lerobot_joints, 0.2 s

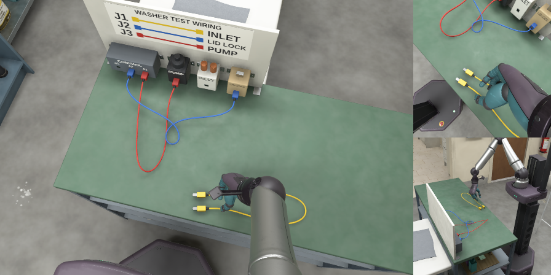R joints 73 48 44 111 -16 37 -39, 374 -154 77, -45 15 -88, 85 38 -37, 10, tips 15 29 124, 15 65 126, 6 43 74, -10 40 66, -22 39 59. Torso joints 807. Base. Camera 216 -147 987, 34 8 -94, 23 -97 0
{"j1.pos": 72.7, "j2.pos": 48.3, "j3.pos": 44.1, "j4.pos": 111.1, "j5.pos": -16.1, "j6.pos": 37.3, "j7.pos": -39.4, "grip.pos": 11, "thumb_x.pos": 15.0, "thumb_y.pos": 28.7, "thumb_z.pos": 124.2, "index_x.pos": 15.3, "index_y.pos": 64.9, "index_z.pos": 125.6, "middle_x.pos": 6.3, "middle_y.pos": 43.4, "middle_z.pos": 74.0, "ring_x.pos": -9.8, "ring_y.pos": 40.2, "ring_z.pos": 66.1, "little_x.pos": -21.6, "little_y.pos": 39.4, "little_z.pos": 59.3, "t1.pos": 807.3, "forward.pos": 0.0, "left.pos": 0.0, "turn_left.pos": 0.0}

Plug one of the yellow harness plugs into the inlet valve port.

{"j1.pos": 81.6, "j2.pos": 55.6, "j3.pos": 49.4, "j4.pos": 111.3, "j5.pos": -10.9, "j6.pos": 36.2, "j7.pos": -45.3, "grip.pos": 11, "thumb_x.pos": 15.5, "thumb_y.pos": 28.5, "thumb_z.pos": 124.4, "index_x.pos": 15.1, "index_y.pos": 64.7, "index_z.pos": 125.5, "middle_x.pos": 6.1, "middle_y.pos": 43.6, "middle_z.pos": 73.9, "ring_x.pos": -9.8, "ring_y.pos": 40.2, "ring_z.pos": 66.2, "little_x.pos": -21.4, "little_y.pos": 39.1, "little_z.pos": 59.3, "t1.pos": 807.3, "forward.pos": 0.0, "left.pos": 0.0, "turn_left.pos": 0.0}
